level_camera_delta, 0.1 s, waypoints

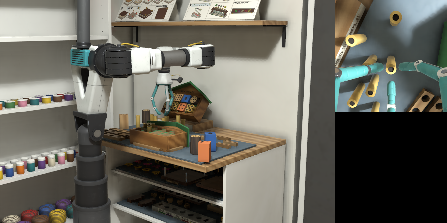R -18 420 2309, 0 100 0, -68 0 -74, 32, tips 0 -22 199, 19 11 200, -19 11 200. Base. Camera 1370, 0 18 98, 100 0 0

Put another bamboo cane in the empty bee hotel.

R499512502501499500499t500500500i500500500m500500500 B500500500
